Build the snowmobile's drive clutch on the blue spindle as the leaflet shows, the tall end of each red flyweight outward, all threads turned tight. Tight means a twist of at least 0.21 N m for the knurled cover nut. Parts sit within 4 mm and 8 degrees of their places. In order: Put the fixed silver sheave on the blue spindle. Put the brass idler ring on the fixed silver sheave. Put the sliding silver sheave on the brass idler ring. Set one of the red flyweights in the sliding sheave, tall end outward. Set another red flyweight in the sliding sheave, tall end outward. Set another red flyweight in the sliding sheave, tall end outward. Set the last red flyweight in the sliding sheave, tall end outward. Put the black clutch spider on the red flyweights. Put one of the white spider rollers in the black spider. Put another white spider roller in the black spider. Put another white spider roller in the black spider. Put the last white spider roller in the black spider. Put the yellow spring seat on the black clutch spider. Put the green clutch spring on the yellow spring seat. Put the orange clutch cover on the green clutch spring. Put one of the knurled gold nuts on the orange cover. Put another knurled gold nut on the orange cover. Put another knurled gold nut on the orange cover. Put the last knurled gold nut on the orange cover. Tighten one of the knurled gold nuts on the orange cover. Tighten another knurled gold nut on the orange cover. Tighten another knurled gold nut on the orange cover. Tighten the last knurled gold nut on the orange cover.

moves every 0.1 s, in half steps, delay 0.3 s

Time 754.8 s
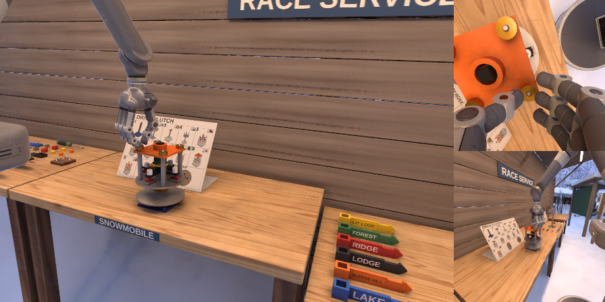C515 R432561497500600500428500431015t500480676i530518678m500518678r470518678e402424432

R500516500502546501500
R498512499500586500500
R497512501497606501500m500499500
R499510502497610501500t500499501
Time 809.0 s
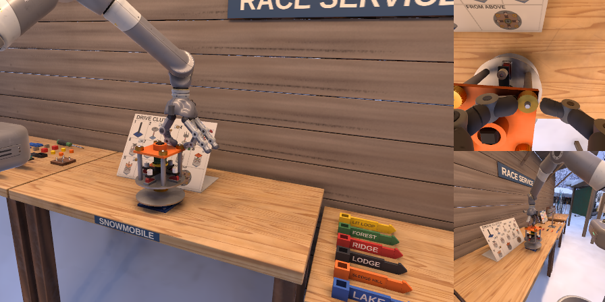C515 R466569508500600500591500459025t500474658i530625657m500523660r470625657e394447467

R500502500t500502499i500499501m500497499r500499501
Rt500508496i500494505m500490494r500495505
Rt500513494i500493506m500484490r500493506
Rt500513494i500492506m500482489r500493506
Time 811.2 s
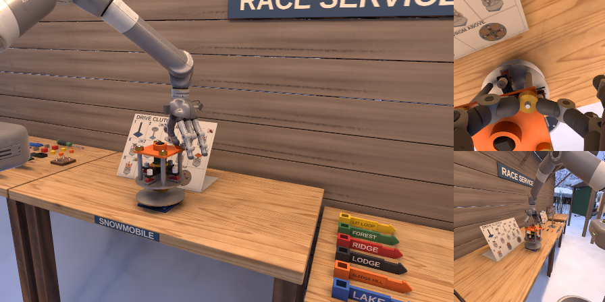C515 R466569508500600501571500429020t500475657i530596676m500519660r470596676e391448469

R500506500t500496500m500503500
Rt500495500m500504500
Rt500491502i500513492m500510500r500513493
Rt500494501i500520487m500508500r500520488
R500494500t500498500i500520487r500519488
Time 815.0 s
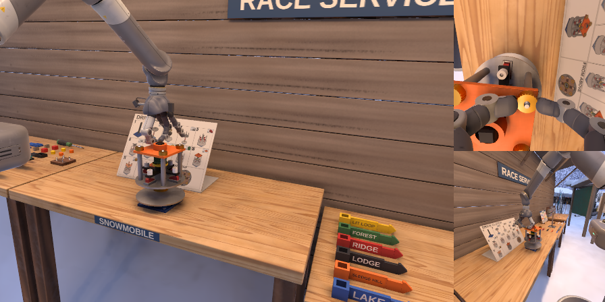C515 R444569520500600500539501592021t500474657i530623659m500518660r470623658e395440459

Ri500492506r500492506
R500502500i500492505m500480489r500492506
R500504500502502501500i500492505r500492505
R500506500502512501500i500492505r500492505
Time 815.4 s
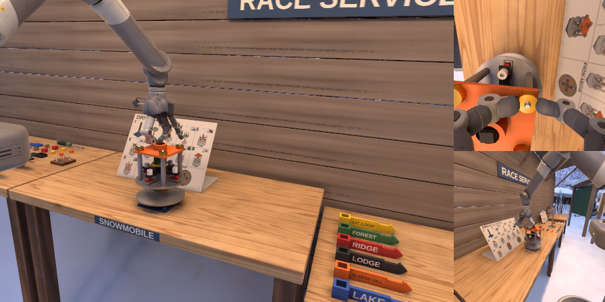C515 R443569520499600500539501592019t500476657i530613666m500518660r470613666e395439459

R500506500500522500500i500492505r500495503
R500506500498532499500i500492504r500495503
R500504500500538500500
R500504500500538500500
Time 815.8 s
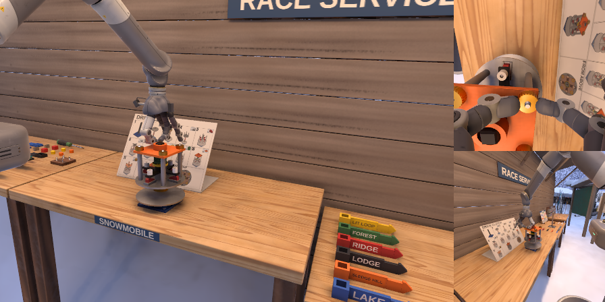C515 R443569520499600500546500589019t500476657i530603673m500518660r470604672e394440459

R500506500500534500500i500497501
R500506500500520500500
R500506500500508500500
hold
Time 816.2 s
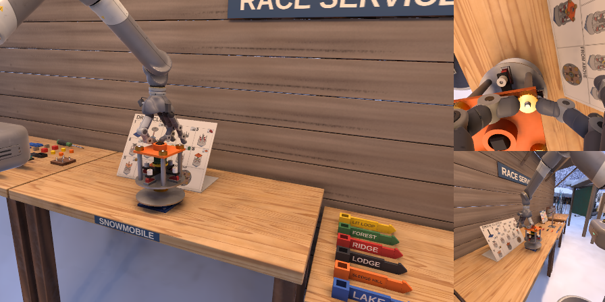C515 R444569520499600500568500573019t500476658i530597675m500518660r470601674e392440461

hold
R500506500500514500500
R500506500500524500500
R500506500498518499500
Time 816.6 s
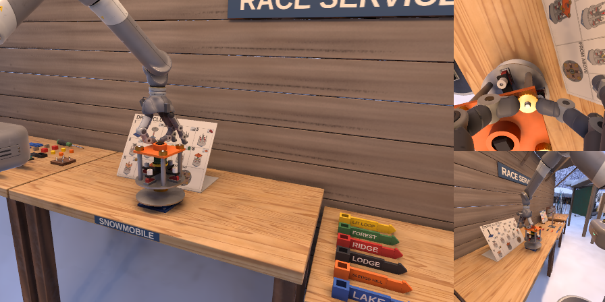C515 R444569520499600500570500572019t500476658i530595676m500518660r470601674e392440461

hold
hold
Rt500510496m500484492
R499508502t500503499m500494498
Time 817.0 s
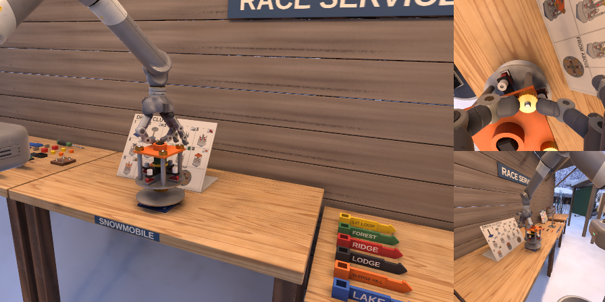C515 R444569520499600500576501565019t500476658i530595676m500518660r470601674e391440462

Rt500499500m500501500
R500506500500504500500t500498500m500502500
Rt500497500m500503500
Rt500496500m500504500
Rt500491502i500514493m500510500r500511493
R500498500t500492501i500520489m500508500r500514491
R500480500t500497500i500519488r500514491
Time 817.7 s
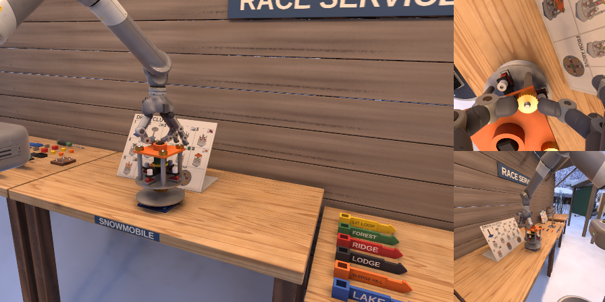C515 R444570520499600500577501564025t500473658i530595676m500521660r470601674e391441462

R498462499500496500500t500501499i500515489r500512491
R498460495500480500500i500511491r500510492
R496466488500458500500r500507494
R492470482500438500500i500504497r500504496
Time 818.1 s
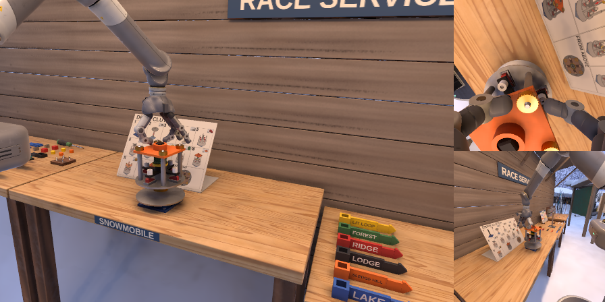C515 R444567520499600500577501564040t500466658i530615665m500530660r470615665e390439460

R487470476500426500500r500502498
R484472469500422500500r500503497
R483476466500420500500
R483484464499420502500
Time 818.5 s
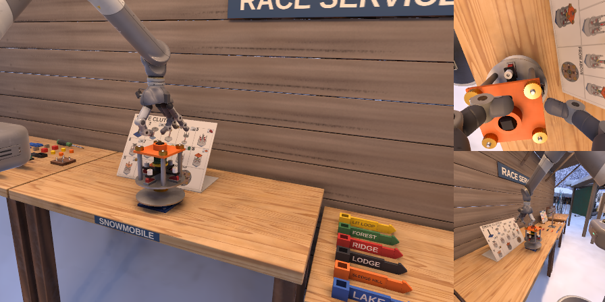C515 R442559517500600500549500587038t500468657i530625657m500530660r470622660e391433453

R481492463499420502500
R480500463500418500500
R480508463498420499500
R483514466498420499500
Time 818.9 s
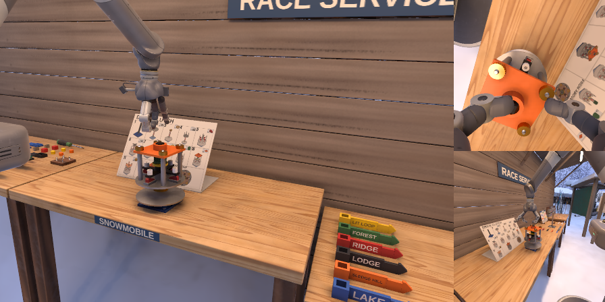C515 R438555509500600501488499599038t500468657i530625657m500530660r470622659e393426443

R487520472500420500500
R487524476499426502500
R490526481499436502500
R495528490500458500500
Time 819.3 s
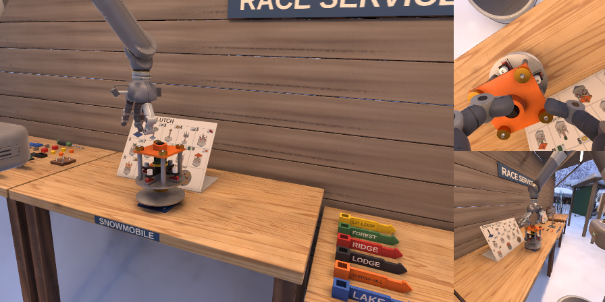C515 R434557501500600500432500573038t500468657i530624657m500530660r470622659e394424436

R498530495500480500500e505508515
R499520497e502506513
hold
R501500498500500500500
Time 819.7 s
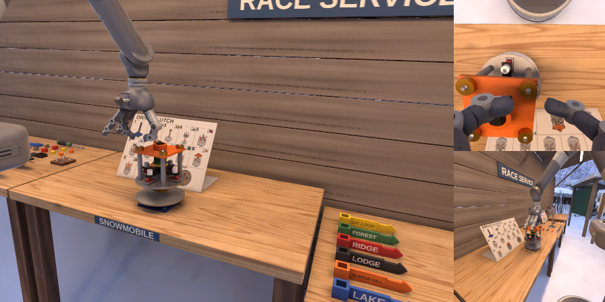C515 R432563498500600500408499539038t500468657i530624657m500530660r470622659e397425437

hold
hold
R498510499t500504501m500496500r500503498
R498520499t500505501m500495500
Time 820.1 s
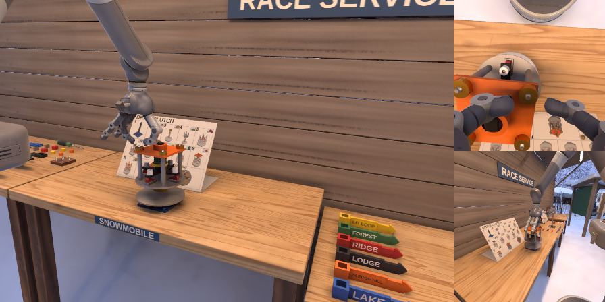C515 R432565498499600500407499538038t500468657i530624657m500530660r470622659e397425438

R498522499498500499500t500505500m500495500
R500516500t500504500m500495500
R500508500m500495500
Rt500503500m500495500
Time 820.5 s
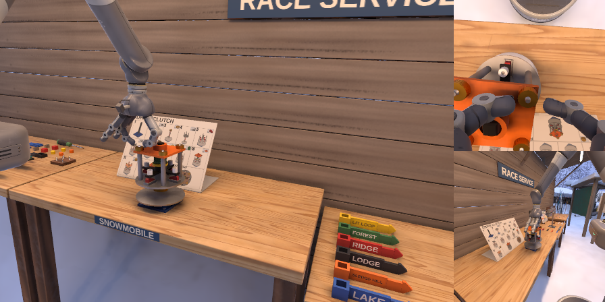C515 R432568497499600500408499538031t500471658i530624657m500526660r470624658e398427440

Rt500498500m500495500
Rt500499500m500499500
Rt500504497i500498501m500493496r500497503
Rt500510495i500495504m500486492r500493506
